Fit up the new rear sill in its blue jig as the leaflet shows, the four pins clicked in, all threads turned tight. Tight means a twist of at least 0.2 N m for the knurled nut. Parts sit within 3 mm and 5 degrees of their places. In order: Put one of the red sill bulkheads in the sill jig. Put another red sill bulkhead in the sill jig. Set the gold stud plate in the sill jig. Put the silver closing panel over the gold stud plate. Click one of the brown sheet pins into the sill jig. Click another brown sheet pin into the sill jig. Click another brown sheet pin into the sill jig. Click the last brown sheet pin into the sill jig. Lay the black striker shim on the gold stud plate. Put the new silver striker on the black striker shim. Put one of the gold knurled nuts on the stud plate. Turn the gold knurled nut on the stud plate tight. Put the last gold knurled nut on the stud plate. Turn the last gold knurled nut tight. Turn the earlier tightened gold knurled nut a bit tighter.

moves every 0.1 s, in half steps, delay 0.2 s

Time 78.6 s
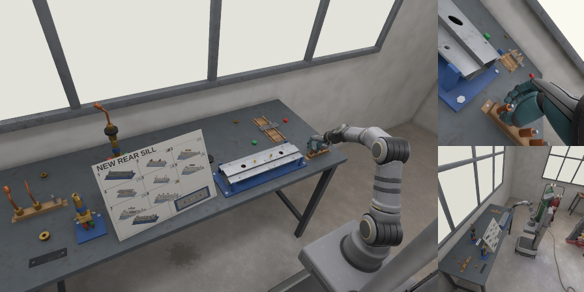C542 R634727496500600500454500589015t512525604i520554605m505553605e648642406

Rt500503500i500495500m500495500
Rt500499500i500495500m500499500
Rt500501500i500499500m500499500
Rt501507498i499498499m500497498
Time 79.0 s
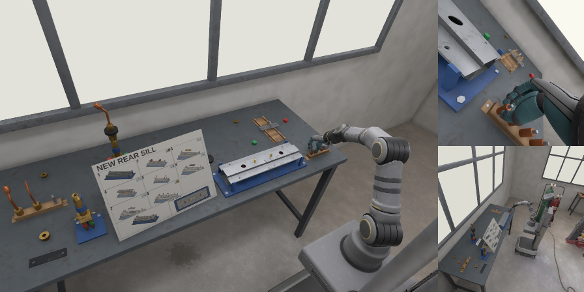C542 R634727496500600500454500589009t512527605i520549606m505548606e648642406

Rt501513496i499496498m499495497
Rt501511496
Rt501511497i499495498m500495498
Rt501510497
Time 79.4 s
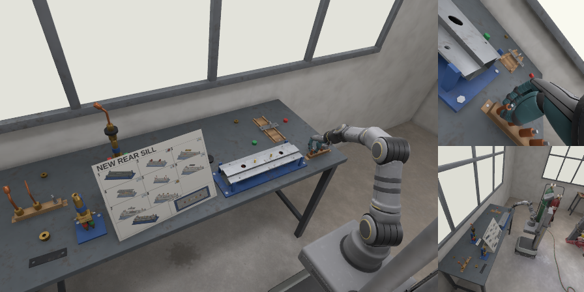C542 R634727496500600500454500589007t513528604i520548605m505547605e648642406

hold
hold
R500476500
R497452501
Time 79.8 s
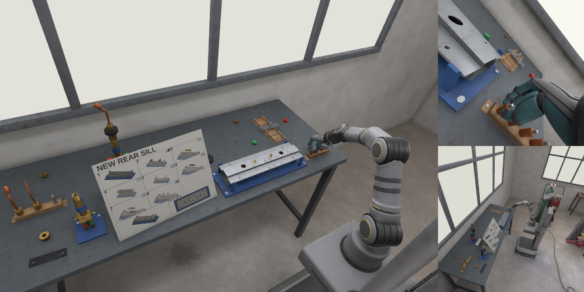C542 R634727496500600500454500589007t513529604i520548605m506548605e648642406

R483420498
R463406494
R430408488
R401424482499500502500
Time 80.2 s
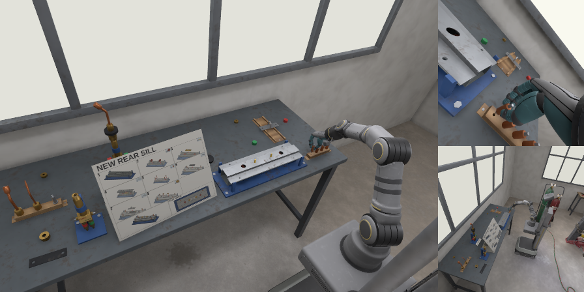C542 R633720496500600500453500589007t513529604i520548605m506548605e647641404

R378438479
R366450476
R362454475501500503500
R360458475
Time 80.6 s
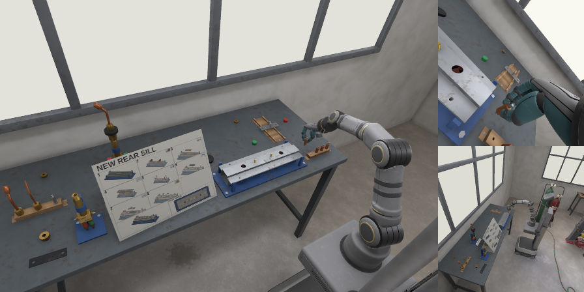C542 R618708494499600500453500589007t513529604i520548605m506548605e642637398

R361460473
R360468470501500503500
R359478463
R360490457
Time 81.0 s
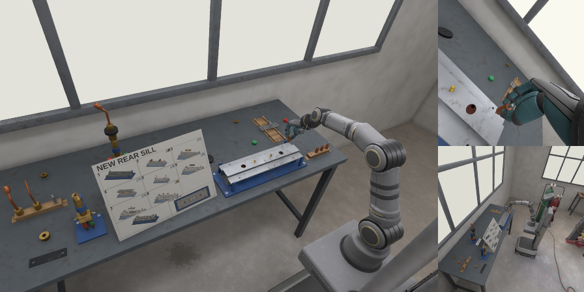C542 R596701489499600500454499589006t513529604i520548605m506548605e636637395

R363502451501500503500
R366512446
R367518444501500503500e439520484
R368522442
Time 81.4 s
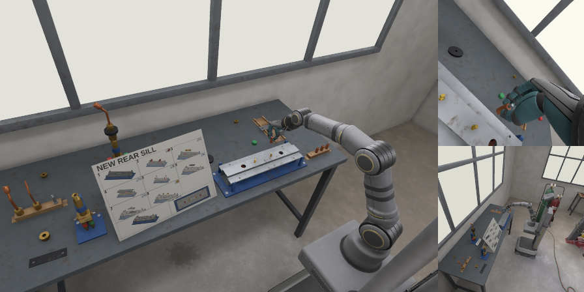C542 R573699482498600501454498589006t513529604i520548605m506547605e628638393

R367524440501500503500t500509497m499495498
R369524441
R376522444501500503500
R387522448
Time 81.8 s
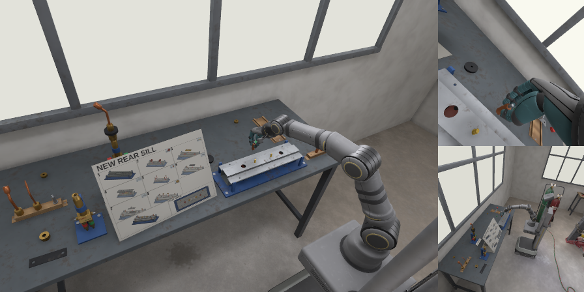C542 R552703473497600501454498589006t513529604i520548605m506547605e618642391

R403524456501500503500t500511497i499494498m500495498
R422526464t500512496i499493498m500494497
R448530478t500509497i499495498m500495498
R472532488
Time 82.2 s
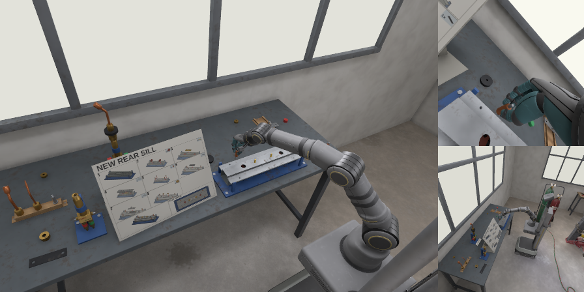C542 R534707465496600501454497589006t513529604i520548605m505547605e608648390

R490524497
R498514499
hold
hold
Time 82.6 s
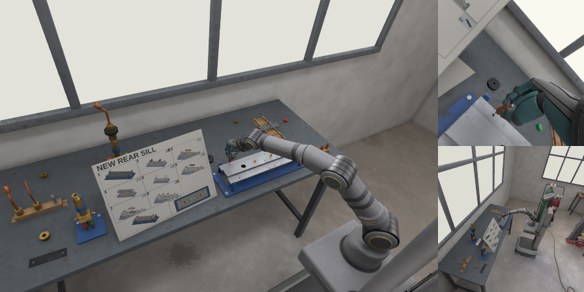C542 R529712463496600502454497589006t513528604i520548605m506547605e604652389

hold
hold
hold
R504498502
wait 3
R502502501503500495500
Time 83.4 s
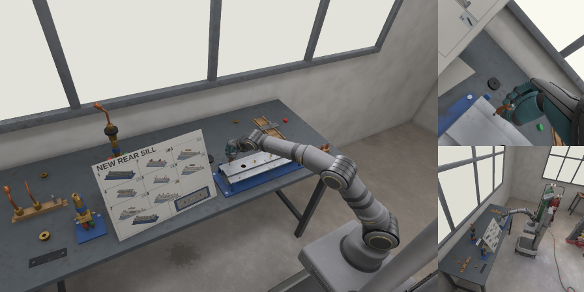C542 R529712463496600502454497589006t513528604i520548605m506547605e604652389

R503504499505500491500
R503508499
R502508501
R504508502501502498500
R502508501
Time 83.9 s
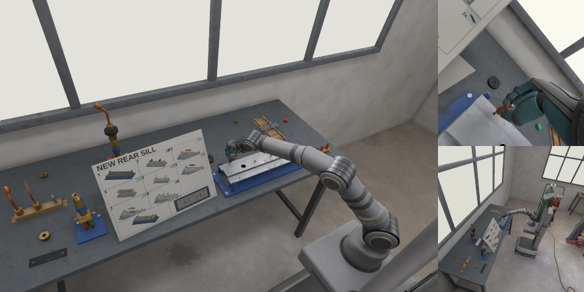C542 R529712463499600503454497588006t513528604i520548605m506547605e603653389

R502508501
R502508501
R502506501
R502506501
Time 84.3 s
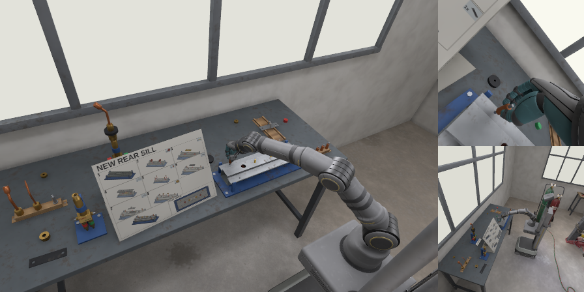C542 R529714463500600504454497589006t513528604i520548605m506547605e602653389

hold
Rt500510497
Rt501512496i499494498m499494497
Rt501513496m499493497
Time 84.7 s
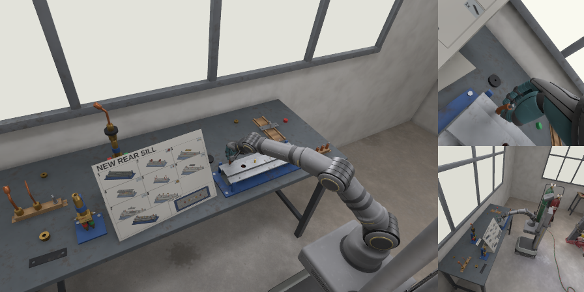C542 R529715463500600504454496589006t513528604i520548605m506547605e602653389

Rt501514496i498493498
hold
R502504501t502518493i498491496m500491495
R502506501t502519493i498490496m500490495
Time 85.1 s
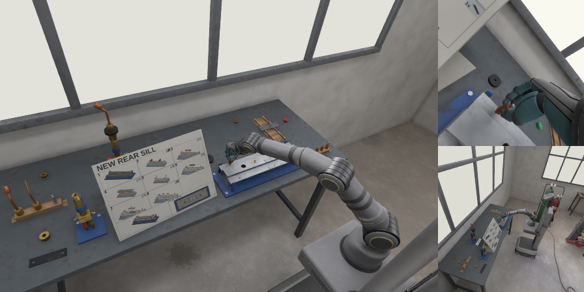C542 R529715463500600504454496589005t513529604i520548605m505547605e602653389

R502510501
R502512501t502519492m499490495
R502512501
R500514500
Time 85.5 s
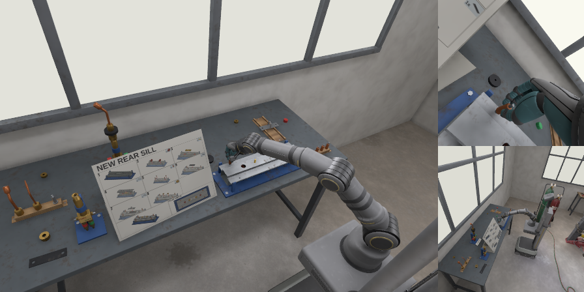C542 R529715463500600504454496589005t513529604i520547605m505547605e602653389

R502512501
R502514501
R502516501t501517493i497489495
R502518501
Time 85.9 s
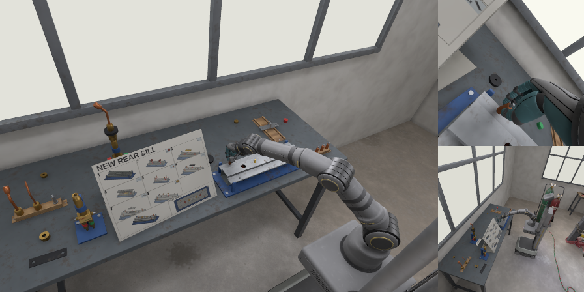C542 R529716463499600504454496589004t513531603i521548605m504546605e602654389

R502520501
R500520500
R500522500
R500524500
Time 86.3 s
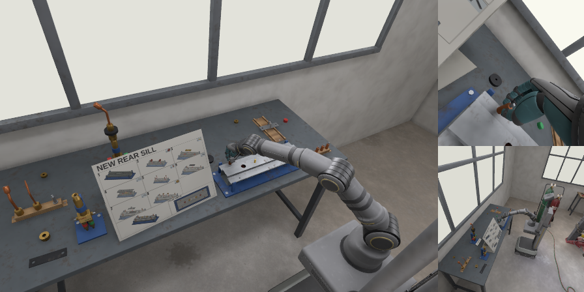C542 R529717463499600504454496589004t513530603i520548605m504546605e602654389

R502524501
R501522503
hold
hold
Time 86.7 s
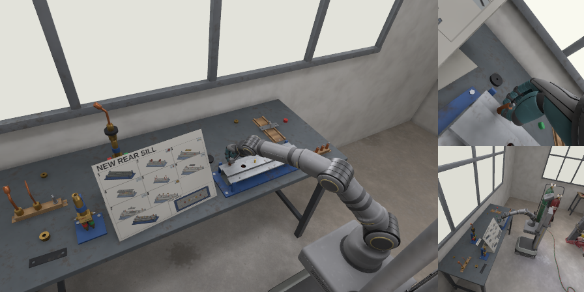C542 R529718462499600504454496589004t513530603i520548605m504546604e602654389

R502508501t501514495i498491497m501493497
R503496499500500500500t500505499i499497499m500498499
R504474497t500499500i500501500m500501500
R511454501i500501500
R541446512t500498500i500501500m500501500
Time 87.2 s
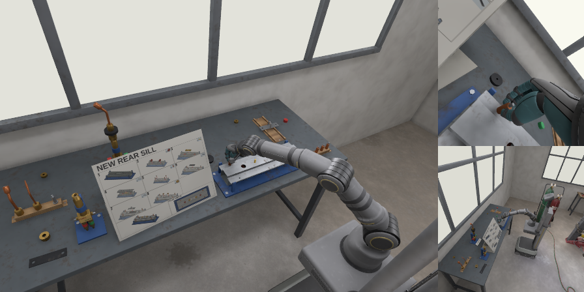C542 R529717462499600504454496589006t513529604i520549605m504547605e602654388

R575450525t500498500i500501500m500502500
R607472537498500499500t500493500i500506500m500509500
R626488543i500507500m500510500
R638500547t500494500i500506500m501508500
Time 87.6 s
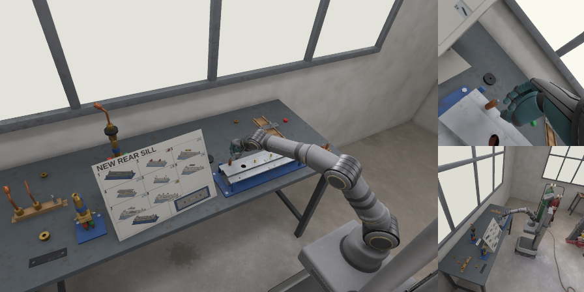C542 R536710464499600505454495589010t513527604i520551605m504549605e606649388

R642504547498500499500t500497501
R642504547i500502500
R641504549497500501500
R641504549
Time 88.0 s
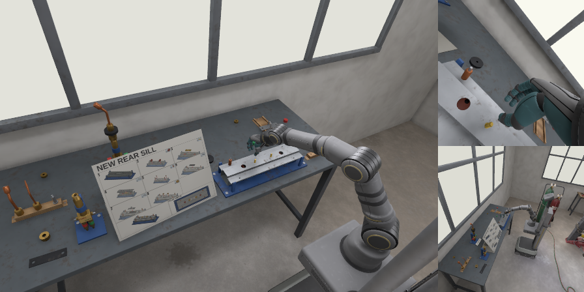C542 R557710472499600504454496589024t512521604i520557605m505558605e617642389

R641504549496500498500
R641504549
R642504547
R642504547498500499500
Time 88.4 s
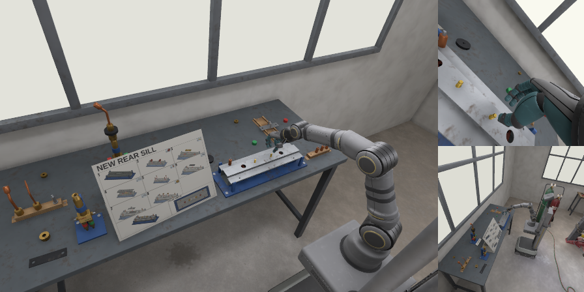C542 R580710479499600502454497589025t512521605i520558605m505558605e628637391

R642504547
R641506549
R641504549498500499500
R641506549
